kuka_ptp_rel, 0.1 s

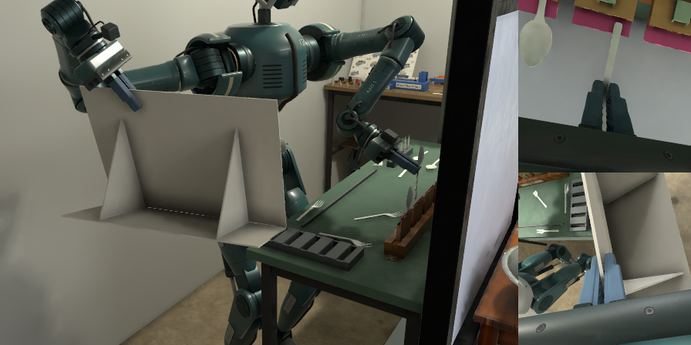R joints 118 107 -76 87 -64 115 -29, 259 -557 392, 37 46 -81, 47 -84 -26, 3. L joints 106 3 -134 109 37 -86 -40, 521 61 169, 87 21 -44, -24 97 0, 6. Torso joints 407. Base. Camera 1196 -1065 623, -70 62 -34, 67 74 -1

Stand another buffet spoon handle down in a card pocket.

R: PTP_REL {A1 0.01, A2 -0.11, A3 0.11, A4 -0.10, A5 -0.01, A6 0.11, A7 0.07}
R: GRIP(0.0)
L: PTP_REL {A1 -0.61, A2 0.49, A3 0.03, A4 -0.64, A5 -0.70, A6 0.34, A7 -0.53}
L: GRIP(0.0)
